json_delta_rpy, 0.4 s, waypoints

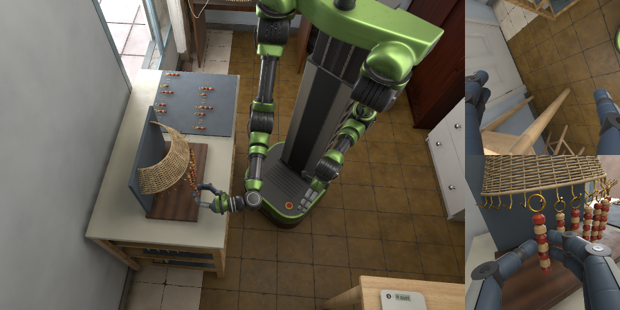R 644 -87 144, 25 -96 -11, -97 -24 -4, 11, tips 0 -14 145, 12 13 147, -12 14 147. L 300 253 22, 52 7 -85, -84 -11 -53, 126, tips 0 75 145, 12 -74 147, -12 -74 146. Base. Camera 917 385 1340, -36 -35 -86, -70 71 0

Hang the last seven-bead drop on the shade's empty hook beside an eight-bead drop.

{"right": {"position": {"x": -2.3, "y": -2.4, "z": 1.3}, "rotation": {"roll": -0.3, "pitch": 0.5, "yaw": -1.1}, "grip": 0.00, "thumb": {"thumb_x": 0.0, "thumb_y": 2.2, "thumb_z": -0.6}, "index": {"index_x": 0.0, "index_y": -2.6, "index_z": -1.1}, "middle": {"middle_x": 0.0, "middle_y": -1.7, "middle_z": -1.0}}, "left": {"position": {"x": -0.1, "y": 0.0, "z": 0.0}, "rotation": {"roll": 0.1, "pitch": 0.0, "yaw": 0.0}}, "base": {"forward": -0.1, "left": -0.1, "turn_left": 0.0}}
